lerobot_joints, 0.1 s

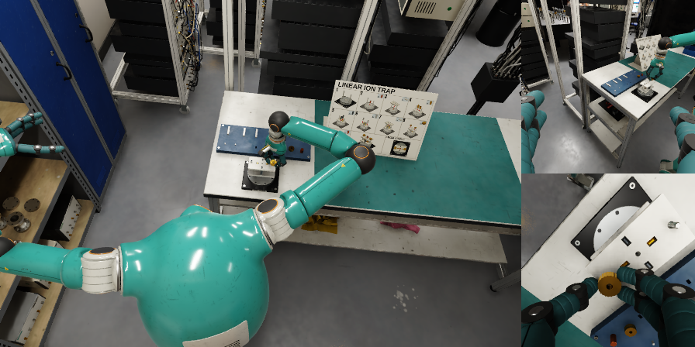R joints 67 99 -56 122 -81 83 -164, 357 -373 121, 0 -1 -100, 90 43 0, 18, tips 0 -18 146, 12 17 147, -12 17 147. L joints 50 70 23 93 -57 93 -113, 419 318 450, 35 -87 -34, -92 -38 2, 126, tips 0 75 145, 12 -74 147, -12 -74 147. Torso joints 477. Base. Camera -393 -2 1272, 51 -22 -83, -32 -95 5
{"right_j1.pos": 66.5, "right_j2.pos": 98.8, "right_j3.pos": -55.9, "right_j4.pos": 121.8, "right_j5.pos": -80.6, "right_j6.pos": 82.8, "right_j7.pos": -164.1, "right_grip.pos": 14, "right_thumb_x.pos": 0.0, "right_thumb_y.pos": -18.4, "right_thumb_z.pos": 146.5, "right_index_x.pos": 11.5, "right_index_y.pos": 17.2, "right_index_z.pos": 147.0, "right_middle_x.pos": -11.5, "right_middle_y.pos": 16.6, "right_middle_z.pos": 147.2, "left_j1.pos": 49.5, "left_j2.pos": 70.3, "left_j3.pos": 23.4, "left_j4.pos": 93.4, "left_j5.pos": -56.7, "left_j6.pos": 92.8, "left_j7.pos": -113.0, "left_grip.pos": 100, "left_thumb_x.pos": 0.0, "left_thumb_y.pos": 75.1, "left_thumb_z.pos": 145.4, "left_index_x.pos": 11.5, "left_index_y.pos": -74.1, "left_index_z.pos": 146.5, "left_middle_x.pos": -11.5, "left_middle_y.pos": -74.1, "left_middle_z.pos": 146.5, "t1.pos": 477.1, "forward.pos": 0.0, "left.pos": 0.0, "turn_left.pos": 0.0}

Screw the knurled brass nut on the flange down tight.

{"right_j1.pos": 69.1, "right_j2.pos": 99.1, "right_j3.pos": -58.8, "right_j4.pos": 121.9, "right_j5.pos": -80.3, "right_j6.pos": 82.3, "right_j7.pos": -152.2, "right_grip.pos": 2, "right_thumb_x.pos": 0.0, "right_thumb_y.pos": -9.4, "right_thumb_z.pos": 142.5, "right_index_x.pos": 11.5, "right_index_y.pos": 12.2, "right_index_z.pos": 145.0, "right_middle_x.pos": -11.5, "right_middle_y.pos": 11.6, "right_middle_z.pos": 144.3, "left_j1.pos": 49.5, "left_j2.pos": 70.4, "left_j3.pos": 23.4, "left_j4.pos": 93.3, "left_j5.pos": -56.7, "left_j6.pos": 92.8, "left_j7.pos": -113.0, "left_grip.pos": 100, "left_thumb_x.pos": 0.0, "left_thumb_y.pos": 75.2, "left_thumb_z.pos": 145.4, "left_index_x.pos": 11.5, "left_index_y.pos": -74.1, "left_index_z.pos": 146.5, "left_middle_x.pos": -11.5, "left_middle_y.pos": -74.1, "left_middle_z.pos": 146.5, "t1.pos": 477.0, "forward.pos": -0.1, "left.pos": -0.1, "turn_left.pos": 0.0}
